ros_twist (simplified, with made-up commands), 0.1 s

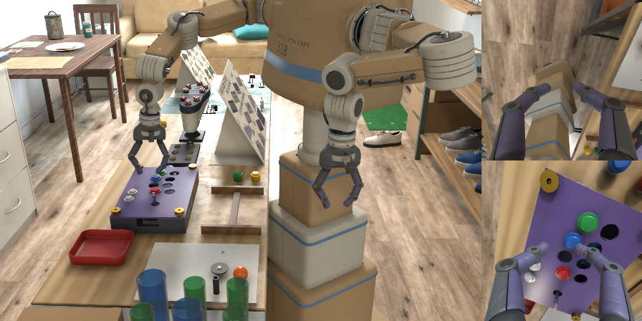R 501 -171 91, 10 -3 -99, -97 23 -10, 37, tips 0 -27 146, 0 27 147. L 246 369 162, 0 0 -100, 93 -37 0, 32, tips 0 24 146, 0 -24 147. Base. Camera 949 1130 749, -46 -78 -43, -86 51 -2

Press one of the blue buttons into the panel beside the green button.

right_twist: {linear: {x: 0.007, y: 0.000, z: -0.049}, angular: {x: 0.00, y: 0.00, z: 0.00}}
right_gripper: {position: 0.037}
right_thumb: {thumb_x: 0.000, thumb_y: 0.000, thumb_z: 0.000}
right_index: {index_x: 0.000, index_y: 0.000, index_z: 0.000}
left_twist: {linear: {x: 0.000, y: 0.000, z: 0.000}, angular: {x: 0.00, y: 0.00, z: 0.00}}
left_gripper: {position: 0.032}
left_thumb: {thumb_x: 0.000, thumb_y: 0.000, thumb_z: 0.000}
left_index: {index_x: 0.000, index_y: 0.000, index_z: 0.000}
cmd_vel: {linear: {x: 0.000, y: 0.000}, angular: {z: 0.00}}
